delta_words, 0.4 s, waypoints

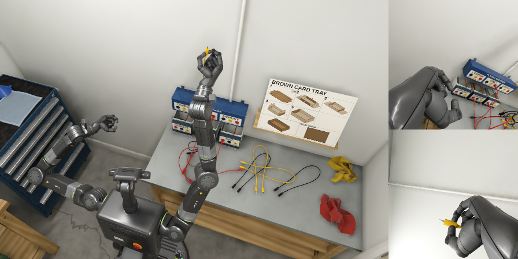R 35 677 858, -39 -64 66, 86 1 52, 1, tips 19 35 106, 20 57 108, 7 45 63, -10 43 56, -22 42 50. L -422 1231 933, 91 42 2, 2 0 -100, 10, tips 17 -29 107, 18 -65 108, 6 -43 74, -10 -40 66, -21 -39 60. Base. Camera 1602, -1 81 59, 100 1 0

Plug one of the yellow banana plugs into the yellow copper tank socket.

R left 3 near 1 cw 1 close 1t503517491i502485490m500500500r500500500l500500500 L right 1 tipaway 0 open 1t500500500i500500500m500500500r500500499l500500499 B498489509
